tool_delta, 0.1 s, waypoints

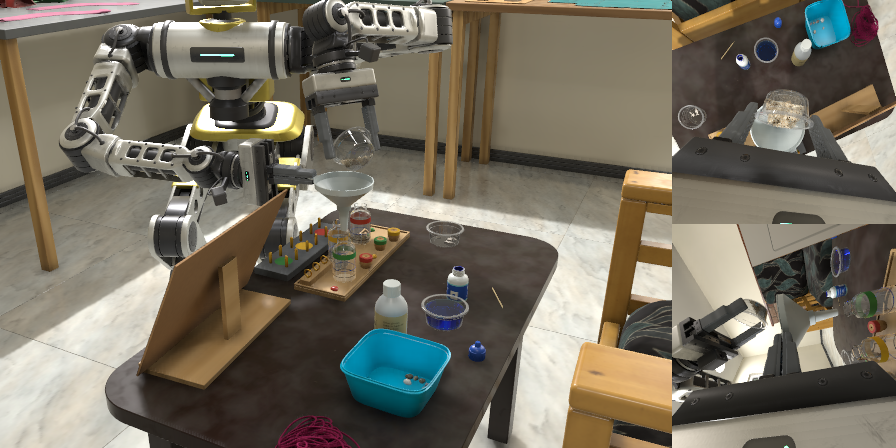R -51 395 1130, 93 -3 -37, 4 100 0, 0. L 23 329 1081, 19 92 -35, -88 0 -47, 72. Base. Camera 586, 0 39 92, 100 1 0

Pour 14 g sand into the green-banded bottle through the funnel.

R501521501500498500499 L489501523499512500496 B500500500
